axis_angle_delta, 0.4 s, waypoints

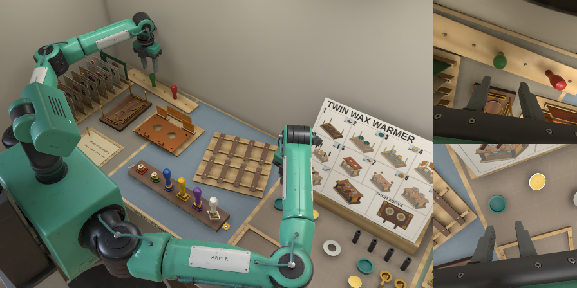R 603 -360 145, 0 0 -100, 0 -100 0, 32. L 690 452 130, 0 -1 -100, 28 -96 1, 44. Base. Camera -100 -763 1166, 47 49 -73, 71 -70 -1

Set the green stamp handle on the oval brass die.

right position: 0.0 -0.1 0.0; rotation: 0.11 0.99 -0.12 0.3
left position: 1.3 1.8 -2.4; rotation: 0.06 -0.10 0.99 3.4
base: 0.0 0.0 0.0
